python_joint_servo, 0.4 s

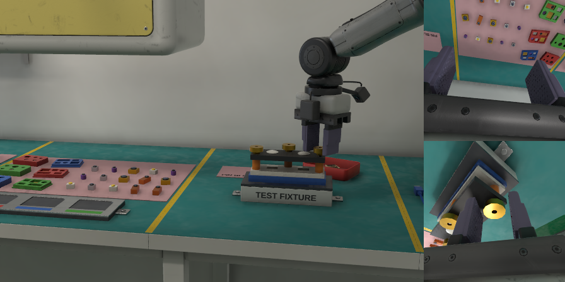R joints 85 56 -117 109 76 -62 -84, 448 -306 111, 0 0 -100, -62 -79 0, 37. L joints 82 35 -82 116 85 -96 80, 448 107 295, 0 0 -100, 0 100 0, 94. Torso joints 401. Base. Camera -658 -294 369, 96 18 -22, 18 -98 0
right.servo_j([1.490, 0.974, -2.051, 1.905, 1.330, -1.077, -1.472])
right.gripper.move(0.037)
left.servo_j([1.430, 0.603, -1.434, 2.019, 1.491, -1.672, 1.405])
left.gripper.move(0.094)
torso.move(0.401)
base.move(0.000, 0.000, 0.000)

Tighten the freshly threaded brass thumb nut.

right.servo_j([1.555, 0.952, -2.141, 1.907, 1.349, -1.033, -2.401])
left.servo_j([1.432, 0.602, -1.433, 2.019, 1.493, -1.673, 1.405])
